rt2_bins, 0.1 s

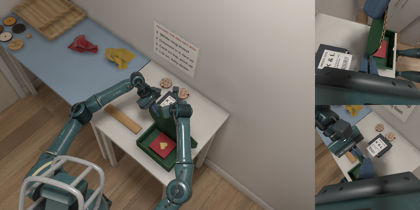R 627 48 1063, 27 53 -80, 89 -46 0, 0. L 614 98 969, 0 -63 -78, -100 0 0, 3. Base. Camera 60 -347 2215, 40 33 -85, 66 -76 2

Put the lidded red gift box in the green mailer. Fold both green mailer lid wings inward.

0 122 129 128 128 128 128 255 128 128 128 128 128 128 247 128 128 128
